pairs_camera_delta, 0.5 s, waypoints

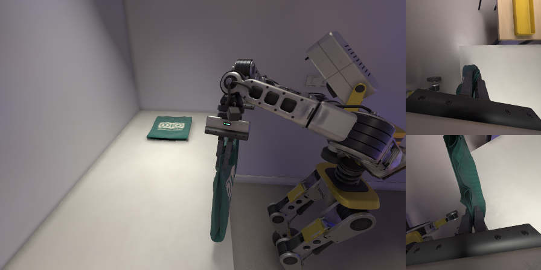R 113 -25 693, -15 98 11, -95 -17 26, 7. L 52 76 520, -15 98 11, -95 -17 26, 7. Base. Camera 685, 2 -87 -50

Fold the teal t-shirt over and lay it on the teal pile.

R: position x=+29 y=+5 z=-22 rotation rx=-2.3 ry=+14.6 rz=+5.2 grip=-1 | L: position x=-20 y=-5 z=-1 rotation rx=-2.1 ry=+14.6 rz=+5.5 grip=-2 | base forward=+0 left=+0 turn_left=+0.0
